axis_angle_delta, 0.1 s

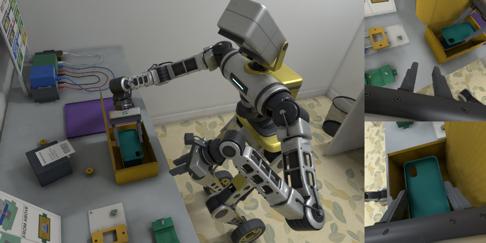R 528 -24 88, 4 64 -77, 100 -6 0, 74. L 439 210 171, 55 -43 -72, -62 -79 0, 30. Base. Camera 664 689 817, -33 -68 -66, -92 38 7

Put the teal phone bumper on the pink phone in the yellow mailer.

right position: 0.0 0.0 -3.0; rotation: 0.71 -0.10 -0.70 0.1; gripper: 6.6
base: 0.0 0.0 0.0
